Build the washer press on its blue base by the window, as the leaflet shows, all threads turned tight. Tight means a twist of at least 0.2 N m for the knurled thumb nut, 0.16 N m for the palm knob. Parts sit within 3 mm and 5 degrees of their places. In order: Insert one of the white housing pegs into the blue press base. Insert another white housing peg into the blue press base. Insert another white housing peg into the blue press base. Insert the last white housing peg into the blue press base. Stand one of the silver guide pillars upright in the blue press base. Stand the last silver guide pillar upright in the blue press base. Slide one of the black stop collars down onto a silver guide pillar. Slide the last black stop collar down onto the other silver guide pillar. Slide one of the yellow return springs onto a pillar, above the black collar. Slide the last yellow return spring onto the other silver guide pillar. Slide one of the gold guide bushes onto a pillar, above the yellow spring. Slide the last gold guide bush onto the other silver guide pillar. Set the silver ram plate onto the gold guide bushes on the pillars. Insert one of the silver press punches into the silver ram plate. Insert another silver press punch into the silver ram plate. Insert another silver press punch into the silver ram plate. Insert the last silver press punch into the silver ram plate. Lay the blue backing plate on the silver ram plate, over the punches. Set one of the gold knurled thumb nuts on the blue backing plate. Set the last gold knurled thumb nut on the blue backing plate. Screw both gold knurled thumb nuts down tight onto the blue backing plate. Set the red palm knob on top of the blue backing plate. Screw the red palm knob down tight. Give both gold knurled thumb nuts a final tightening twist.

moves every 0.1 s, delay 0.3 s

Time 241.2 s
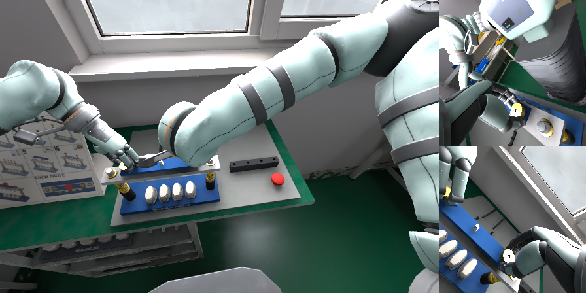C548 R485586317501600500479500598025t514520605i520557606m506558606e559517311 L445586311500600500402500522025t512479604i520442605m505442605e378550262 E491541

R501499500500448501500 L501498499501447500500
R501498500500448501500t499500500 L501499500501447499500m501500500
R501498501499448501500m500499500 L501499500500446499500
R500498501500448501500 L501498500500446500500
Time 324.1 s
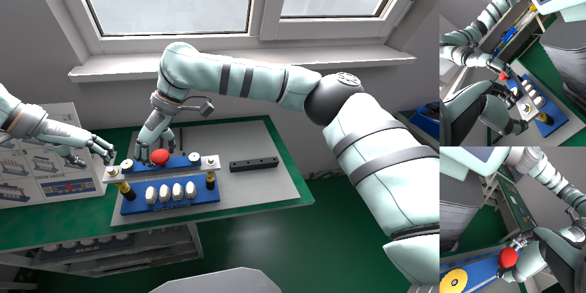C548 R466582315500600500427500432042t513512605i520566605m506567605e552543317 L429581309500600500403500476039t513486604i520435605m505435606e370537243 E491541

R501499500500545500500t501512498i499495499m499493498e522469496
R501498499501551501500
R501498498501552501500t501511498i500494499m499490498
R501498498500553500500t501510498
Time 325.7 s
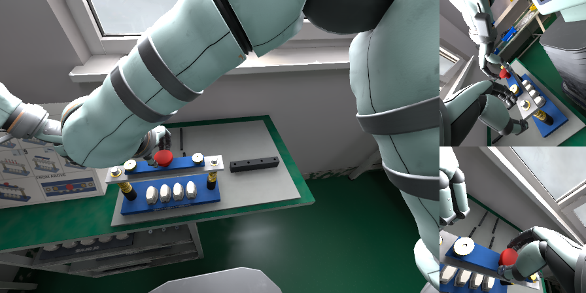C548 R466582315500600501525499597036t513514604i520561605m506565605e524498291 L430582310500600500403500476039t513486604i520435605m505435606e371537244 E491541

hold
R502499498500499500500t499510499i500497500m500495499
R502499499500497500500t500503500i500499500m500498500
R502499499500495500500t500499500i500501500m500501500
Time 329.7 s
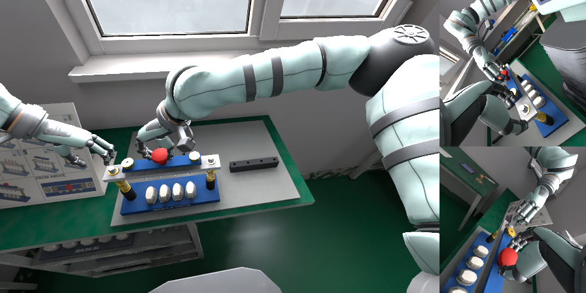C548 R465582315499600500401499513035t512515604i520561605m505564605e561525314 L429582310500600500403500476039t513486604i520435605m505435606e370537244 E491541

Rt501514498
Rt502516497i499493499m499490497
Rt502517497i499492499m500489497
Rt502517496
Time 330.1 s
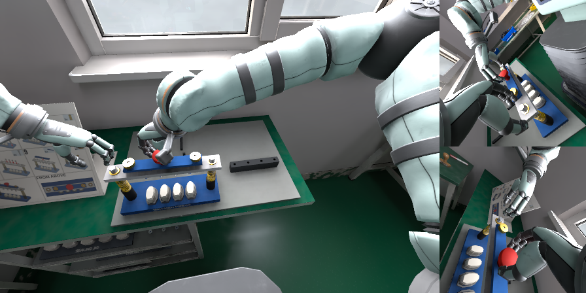C548 R465582315500600500410500544035t512515604i520561605m506564605e558517312 L429582310500600500403500476039t513486604i520435605m505435606e370537244 E491541

R501499499501503501500t502516497
R500499499500515500500t502515497i499493498
R500499500500527500500t502513497i499494498m499490497
R500499500501533500500t502512498i499495499m499492498
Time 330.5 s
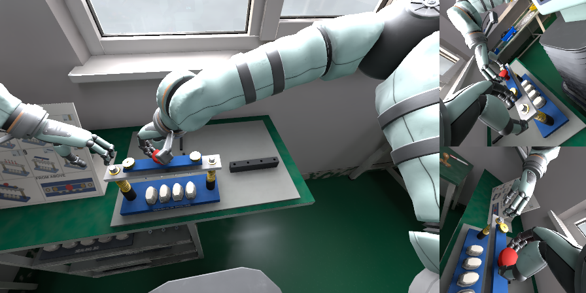C548 R465582315500600500410500544034t512516604i520561605m506564605e558517312 L429582310500600500403500476039t513486604i520435605m505435606e370537244 E491541

R500498500501532500500t504513498m499491498
R501498500500520501500t506516497i499494499m499489497
R502499500500508501500t507516497i499495499
Rt507515497i499496499
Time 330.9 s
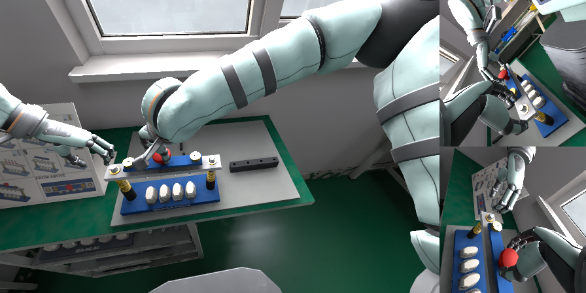C548 R465582315500600500430500572035t509515604i520560605m506565605e551511309 L429582310500600500403500476039t513486604i520435605m505435606e370537244 E491541

Rt505512498i499497500m499492498
Rt504511498i499498499
R501499499500500500500t503508499i499498500m500494499
R501499499500498500500t501503500i500499500m500498500
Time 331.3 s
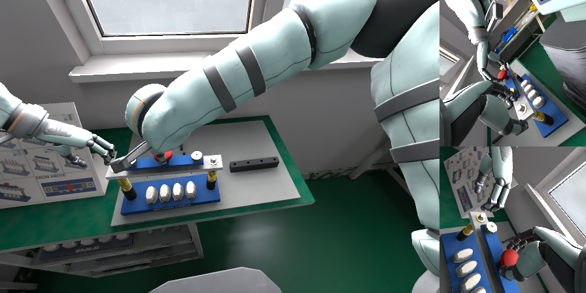C548 R465582316499600500444499583032t511517604i520559605m506565605e547508307 L430582310500600500403500476039t513486604i520435605m505435606e370537244 E491541

R502499499500496500500t500499500i501500500m500501500
R502499499500494500500i500501500
R502499499500490500500t499498500i500502500m500502500
R502499499500475500500t499497500i500503500m500502500
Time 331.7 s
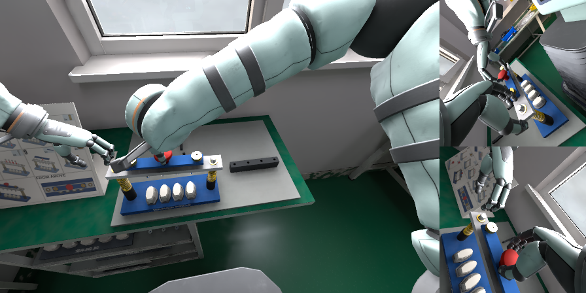C548 R465582316500600500443499582033t512516604i520559605m506565606e547508307 L430582310500600500403500476039t513486604i520435605m505435606e370537244 E491541

R502499498500459500500t499494500i500508500m500505500
R503499499500453500500t500493500i500510500m500505500
R502499499499451501500t501495500i499508500m500502500
R501498499499451501500t501498500i500503500
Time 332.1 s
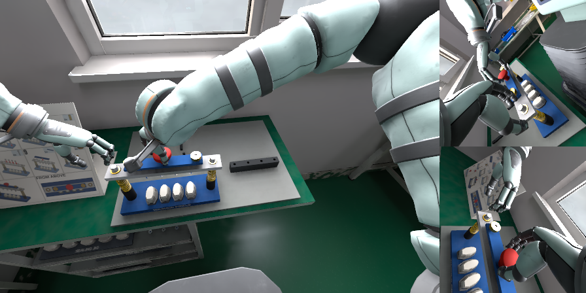C548 R465582315500600500426500568038t512514604i520562605m506568606e552512310 L430582310500600500403500476039t513486604i520435605m505435606e370537244 E491541

R501498499500452501500
R501499499500452501500i500499500
R501499499499454501500
R501498499499471501500
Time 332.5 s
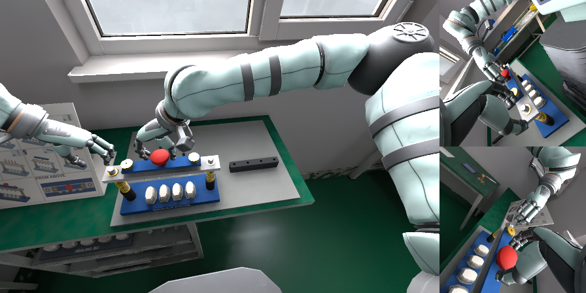C548 R465582315501600500400501501051t512508604i520571605m506571606e560527315 L429581310500600500403500476039t513486604i520435605m505435606e370537244 E491541

hold
R502498498501499500500
hold
Rt500504500i500497500m500497499
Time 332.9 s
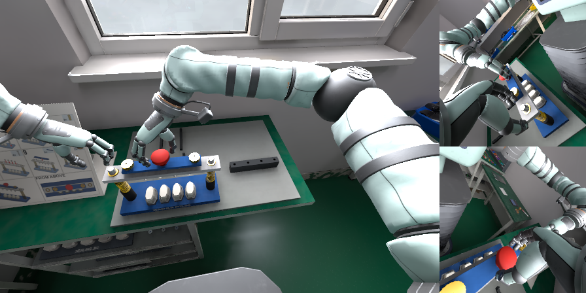C548 R465582315499600499418499443050t512508604i520571605m506571606e555541317 L429582309500600500403500476039t513486604i520435605m505435606e370537243 E491541

R500499500t500506500i500495500m500495499
R500499501500502500500i500495500m500495500
R501499500500514500500t500505500i500495500m500495500
R502499499500526500500t500499500i500495500m500495500
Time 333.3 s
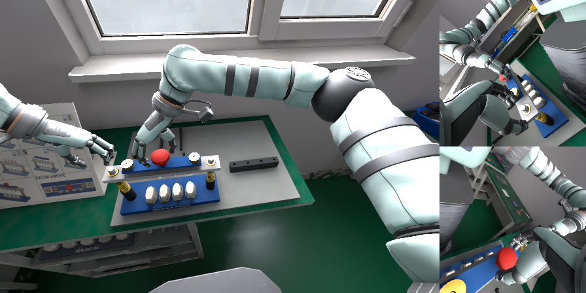C548 R465582315499600499418499443049t512509604i520570605m506570605e554541317 L429581309500600500403500476039t513486604i520435605m505435606e370537244 E491541

R502498498500531500500t501502500i500499500m500499500
R501498498500529500500t502514498i499494499m499495499
R501498499500518501500t502526494i499489498m499489497
Rt503530491i498486496m499486495
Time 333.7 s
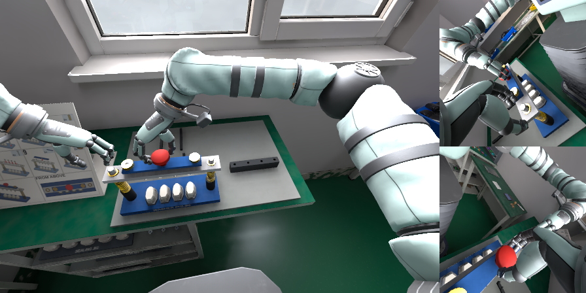C548 R465582315500600499408499461039t512513604i520564605m506564605e558538317 L429582309500600500403500476039t513486604i520435605m505435606e370537243 E491541

Rt505528492i498487497
Ri498485496m500485495
Rt506525493i498487497m500487496
R501499499500502500500t505521495i499490498m500490497
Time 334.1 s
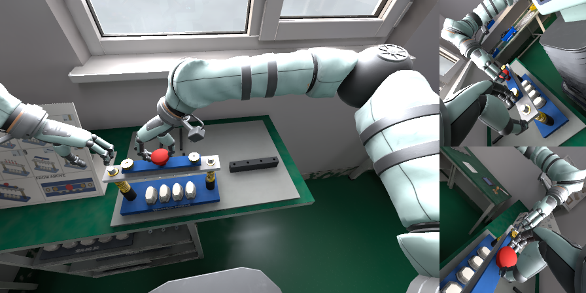C548 R465582316499600500401499488035t510515604i520562605m505563605e561532316 L429581310500600500403500476039t513486604i520435605m505435606e370537244 E491541

R501499499500514500500t505518497i498491499m499491498e500482496
R501499499500524500500t505516497i498492499m499492498
R501499499500518500500t507514498i498493499m499493499
Rt509512499i499495499m500494499
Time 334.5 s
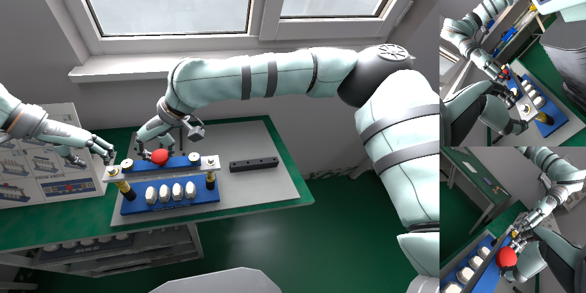C548 R465582315499600499401499489035t510515604i521562605m506563605e561531316 L429582310500600500403500476039t513486604i520435605m505435606e370537244 E491541

Rt510511499i499496499
hold
hold
R501499499501512500500t507514498i498493499m499493498
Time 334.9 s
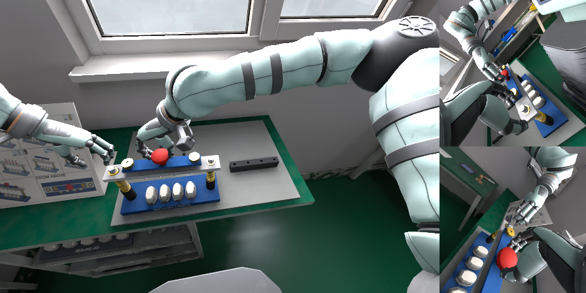C548 R465582315499600500401499512036t508514604i520561605m506563605e561523314 L429581310500600500403500476039t513486604i520435605m505435606e370537244 E491541

R501499499501522500500t507516497i498492499m499492498
R501499499500516500500
Rt509516497
Ri498493499
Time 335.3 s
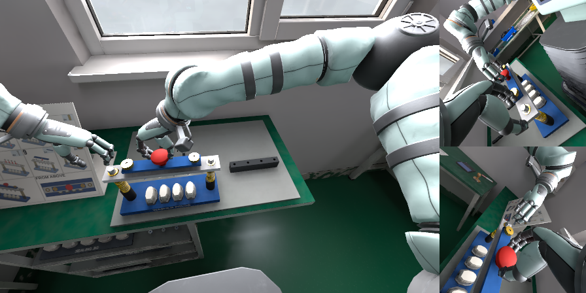C548 R465582315499600500402499519036t511514604i521562605m506563605e560520313 L429581309500600500403500476039t513486604i520435605m505435606e370537243 E491541

Rt510514498i498494499
hold
R501499499500503500500t509513498m499493498
R502499499500513500500
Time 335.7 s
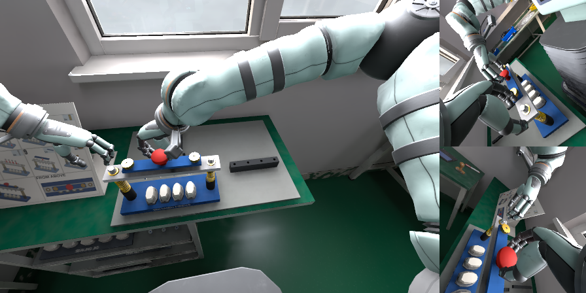C548 R465582316499600500405499532035t510515604i521562605m506563605e559517312 L429582310500600500403500476039t513486604i520435605m505435606e370537244 E491541

R502499499500521500500
R501499499501516500500
hold
hold
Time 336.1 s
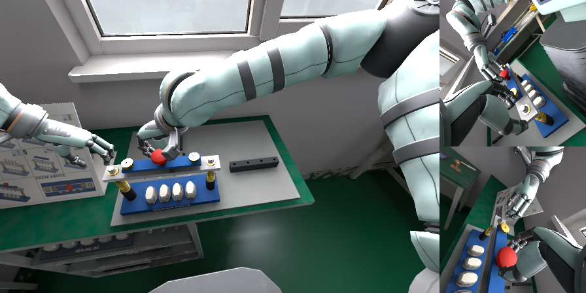C548 R465582315499600500408499539035t510515604i520562606m505563605e558515311 L429581310500600500403500476039t513486604i520435605m505435606e370537244 E491541

Rt502512498i499496499m500492498
Rt501509498i499497499m500494498
R502499499500499500500t500503500i500499500m500498500
R501499499500496500500t500499500i500501500m500501500
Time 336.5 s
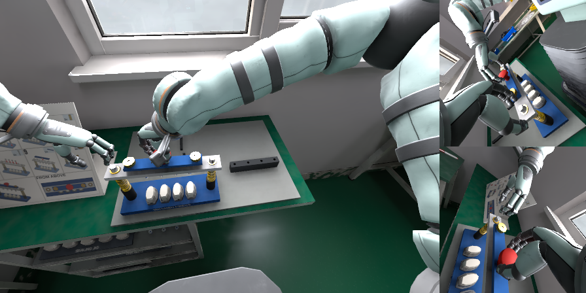C548 R465582316499600501414499551034t516516604i520560605m505564605e556513310 L429582310500600500403500476039t513486604i520435605m505435606e370537244 E491541

R501499500500494500500t500499500i500501500m500501500
R502500500500490500500t500498500i500502500m500502500
R502500499500477500500t500497500i500502500m500502500
R502499499500464500500t499494500i500507500m500505500
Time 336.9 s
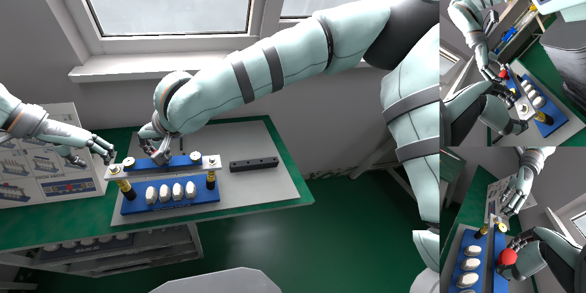C548 R465582315500600500413499549036t515515605i520561605m505565606e556513310 L429581310500600500403500476039t513486604i520435605m505435606e370537244 E491541

R502499500500459500500t498493500i500509500
R501499500499458501500t498496500
R500499499499457501500t498499500i500503500
R500499498500460501500i500499500
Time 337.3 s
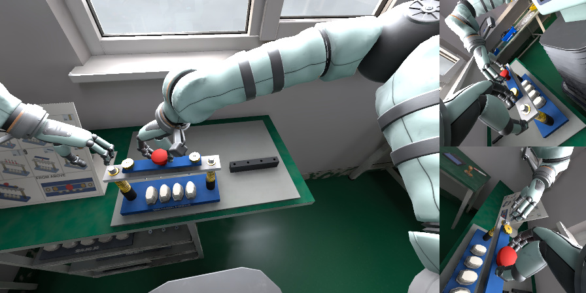C548 R465582315500600500401500516043t516511605i520565605m505568606e560520313 L429581310500600500403500476039t513486604i520435605m505435606e370537244 E491541

R500498498500475501500i500499500
hold
R502499498
hold
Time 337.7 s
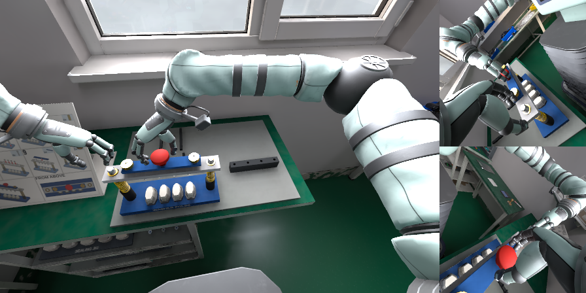C548 R465582315499600499411499455051t513508605i520571605m505571606e557537316 L429581309500600500403500476039t513486604i520435605m505435606e370537243 E491541

Rt499503500i500497500m500497500
Rt499508500i500492500m500495500
Rt500510500i500495500m500495500
Rt500504500i500495500m500494500
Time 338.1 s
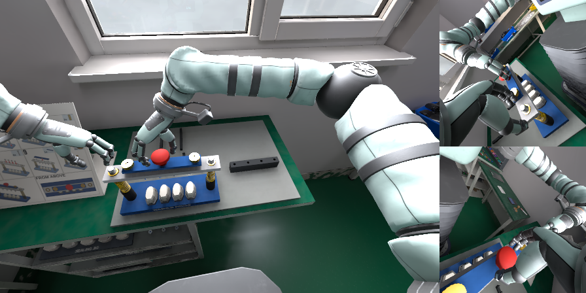C548 R465582315499600499414499448050t513508605i520571605m505571606e556539317 L429581309500600500403500476039t513486604i520435605m505435606e370537244 E491541

Rt500498500i500496500m500494500
Rt501510498i499495499m500495498
Rt502523495i499490498m500491497
Rt503533490i499486497m500488495
